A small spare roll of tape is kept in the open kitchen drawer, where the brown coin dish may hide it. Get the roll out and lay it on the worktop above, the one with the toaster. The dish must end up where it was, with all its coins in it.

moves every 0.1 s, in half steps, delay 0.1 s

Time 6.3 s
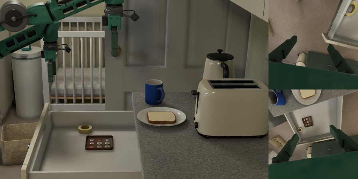C520 R484610669500600500507500400104e396572647 L405669763500600500506500400104e317636745

hold
B505500500
B518498500
B533497500
B545496500
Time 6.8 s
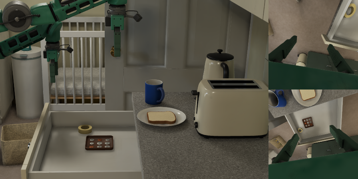C520 R489610669500600500507500400104e399572646 L409669762500600500506500400104e320636745

B550496501
B549496501
B539497500
B524498500
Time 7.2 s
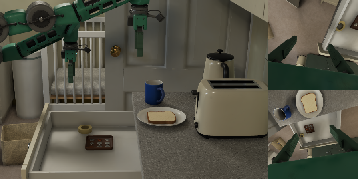C520 R510609669500600500507500400104e420572646 L431669762500600500507500400104e340636745

hold
hold
hold
hold
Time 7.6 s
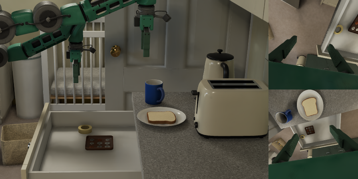C520 R514610669500600500507500400104e426572646 L434669762500600500507500400104e346636745

hold
hold
R493510505500496500482
R483522513501490497500
R473542521503486497500
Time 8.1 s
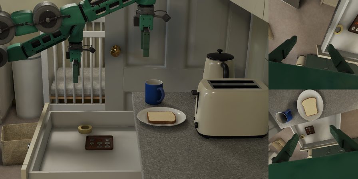C520 R513610669500600500507500400104e426574646 L434669762500600500507500400104e346636745

R466548523503482497500e481590507
R461554527503478497500e468574505
R454562532505474496500
R447572537507472495500
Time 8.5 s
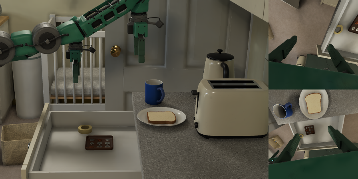C520 R507618674503600502519502402090e423594648 L434669762500600500507500400104e346636745

R441580541507470495500e446588503 Le500502500
R438586544507466495500e437580502
R436590547506464493500e436582500
R434592546506464493500e436586500
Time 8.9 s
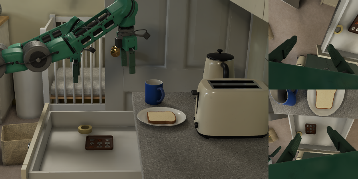C520 R496633682506600508540505408086e412611648 L434668762500600500507500400104e346636745

R435590548506466493500
R435590548506464493500
R435590548507464495500
R434588546507464495500
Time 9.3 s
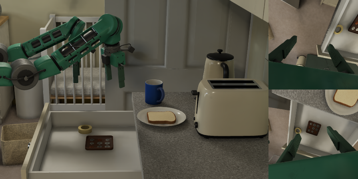C520 R483651691509599514561506421086e399629648 L434669762500600500507500400104e346636745

R436588545506466493500
R435588548506464493500
R435590548506464493500
R434588546508464493500
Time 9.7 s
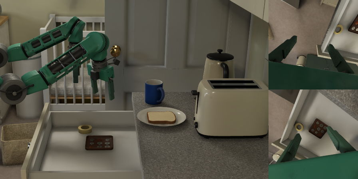C520 R470669700509598520579506439086e387643647 L434669762500600500507500400104e346636745

R432588547508466493500
R434588546509466495500
R439592548507466495500
R446594545506466493500
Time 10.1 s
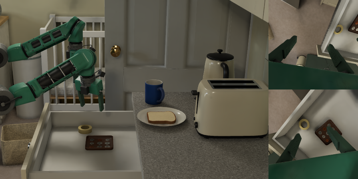C520 R456687710507596527592504460086e375652644 L434669762500600500507500400104e346636745

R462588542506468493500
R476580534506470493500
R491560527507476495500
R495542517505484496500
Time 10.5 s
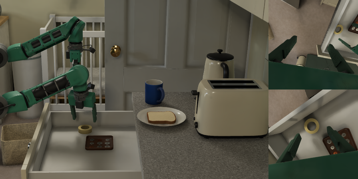C520 R448705718505595532598501482086e370657642 L434669762500600500507500400104e346636745

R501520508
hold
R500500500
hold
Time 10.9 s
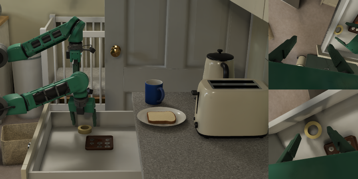C520 R448710721504594534599500489086e370657642 L434669762500600500507500400104e346636745

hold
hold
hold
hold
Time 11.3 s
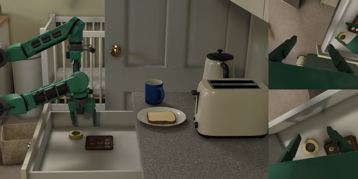C520 R448710720504594534599500489086e369657642 L434669762500600500507500400104e346636745

hold
R495498491
R489494481
R480492465
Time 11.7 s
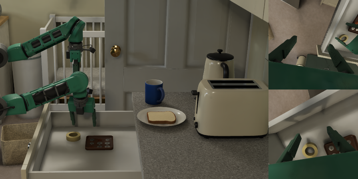C520 R447710719504594534599500489086e369657642 L434669762500600500507500400104e346636745

R474488452
R465486440
R460486432
R462498437
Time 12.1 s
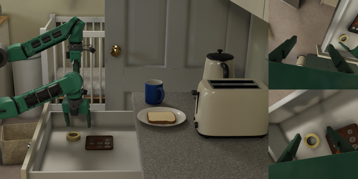C520 R441707709504594534599500489086e362659636 L434669762500600500507500400104e346636745

R469510452
R482518475
R491518493
R499512503498500501500
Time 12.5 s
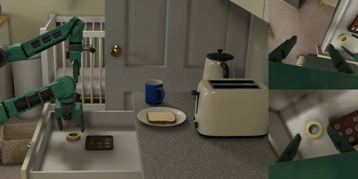C520 R436709701504594534599500489086e354661630 L434669762500600500507500400104e346636745

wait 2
R500500500
hold
R501506502
R500516506
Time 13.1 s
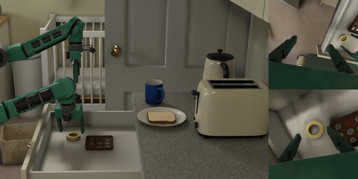C520 R436710701504594534599500489086e354661630 L434669762500600500507500400104e346636745

R501524508
R502528510
R502530510
R499528509501500502500
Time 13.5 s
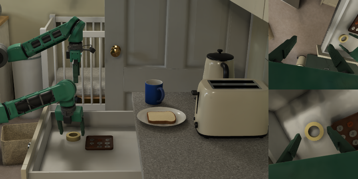C520 R436714703504594534599500489086e354661630 L434669762500600500507500400104e346636745

R500518506
hold
hold
R500500500
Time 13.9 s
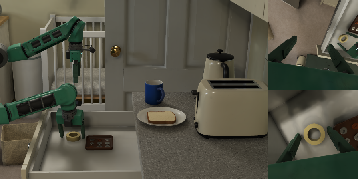C520 R436718704503594534599501489086e355662631 L434669762500600500507500400104e346636745

R500500500502500499468
hold
hold
hold
hold
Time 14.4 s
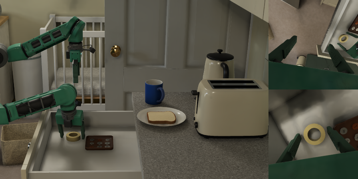C520 R436718704503594535599500489086e355662630 L434669762500600500507500400104e346636745

hold
hold
hold
hold
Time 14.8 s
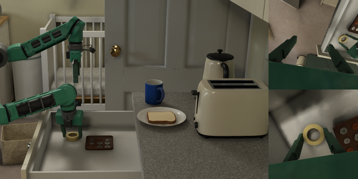C520 R436718704503594535599500489060e355662630 L434669762500600500507500400104e346636745

hold
hold
R500500500500500500490
R500494500
R500484500
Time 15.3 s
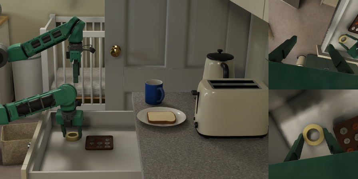C520 R436718704503594535599500489060e355662630 L434669762500600500507500400104e346636745

R500468500
R500452500
R502440499
R502438499
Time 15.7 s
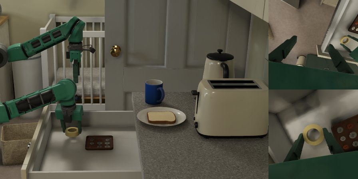C520 R436711704504594535599500489059e355661631 L434669762500600500507500400104e346636745

R500446500
R499462503
R500478500
R500490500
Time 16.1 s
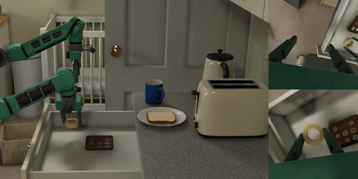C520 R436701704503594535599500489059e356660631 L434669762500600500507500400104e346636745

hold
hold
R510494492500502500500
R523488483500504500500
R541478468500508500500
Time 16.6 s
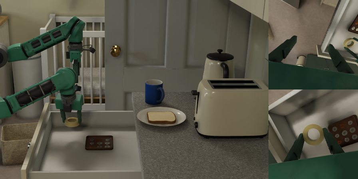C520 R437700703503594535599501489059e356660631 L434669762500600500507500400104e346636745

R555470454498512501500
R570460442498516501500
R580456434500518500500
R585452430499518498500
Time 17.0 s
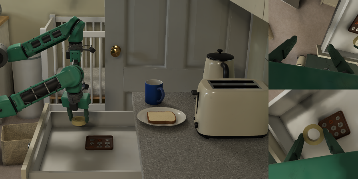C520 R447695695506594534598501481059e361658633 L434669762500600500507500400104e346636745

R584454428499520498500
R583454431497520499500
R585452430498520501500
R586452432500518500500
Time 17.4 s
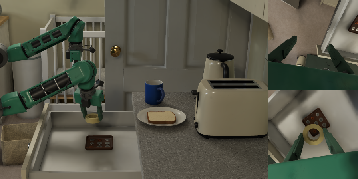C520 R464686681511594533595500468059e371655633 L434669762500600500507500400104e346636745

R585454430500518500500
R584460428499518498500
R586462428499520498500
R588470427500520500500
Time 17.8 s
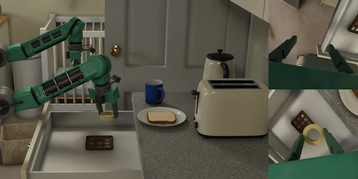C520 R481676667514594531590501457059e384649632 L434669762500600500507500400104e346636745

R588474427500520500500
R589482424497518499500
R589486424499518498500
R591492424499520498500
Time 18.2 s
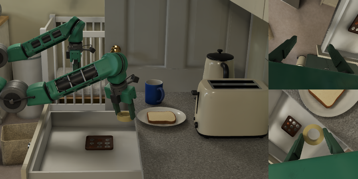C520 R499671653518594529584501445059e398641629 L434669762500600500507500400104e346636745

R591498424499520498500
R592502425499518498500
R588506427499518498500
R576516435499516498500
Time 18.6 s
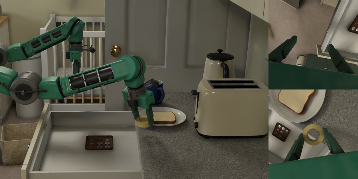C520 R517670638521594526576501435059e411630624 L434669762500600500507500400104e346636745

R557530453499514498500
R533544475
R514546491e508506497 Le500498500
R502538499
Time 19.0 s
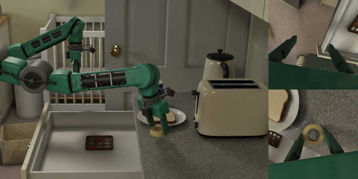C520 R529675627524594524570500428059e420619620 L434669762500600500507500400104e346636745

R499526503
R501510502
hold
hold
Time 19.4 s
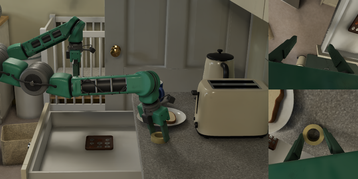C520 R530681627525594524570500428059e420621620 L434669762500600500507500400104e346636745

R500504500500500500521
hold
hold
hold
R500498500
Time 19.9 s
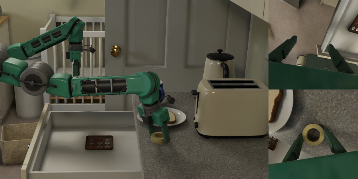C520 R529681627524594524570500428069e420621620 L434669762500600500507500400104e346636745

hold
R500498500
R497488497
R493472494
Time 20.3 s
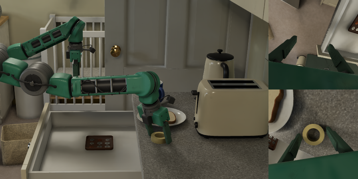C520 R529681627525594524570500428080e420622620 L434669762500600500507500400104e346636745

R487450488
R481434484
R480426482
R480430482
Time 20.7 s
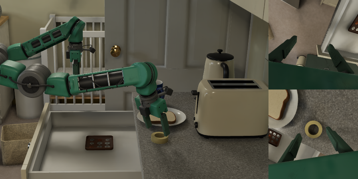C520 R527670624525594524569500428080e418623619 L434669762500600500507500400104e346636745

R486444486
R490464491
R494482496
Re506512500
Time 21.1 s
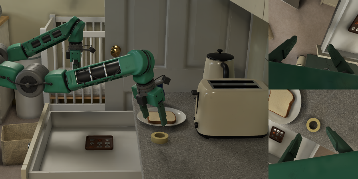C520 R524660622525594524570500428080e417622618 L434669762500600500507500400104e346636745

R500500500
Re504510500 Le500498500
hold
hold
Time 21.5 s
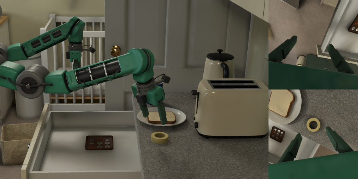C520 R524660622525594524570500428080e417623618 L434669762500600500507500400104e346636745

hold
hold
hold
hold
